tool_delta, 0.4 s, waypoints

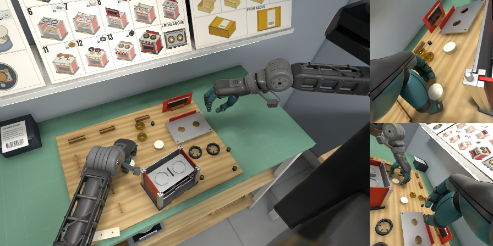R 149 586 526, -26 96 4, -96 -27 11, 15, tips 15 32 125, 24 62 125, 7 62 125, -10 40 66. L -130 759 408, 0 100 2, -13 2 -99, 54, tips 15 -12 124, 24 -81 126, 7 -81 125, -10 -40 66. Base. Camera 798, 7 79 61, 100 -9 0

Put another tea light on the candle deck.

R500500500501501501501t500500500i500500500m500500500r500500500 L500501514500500501501t500501500i500500500m500500500r500500500 B499500500
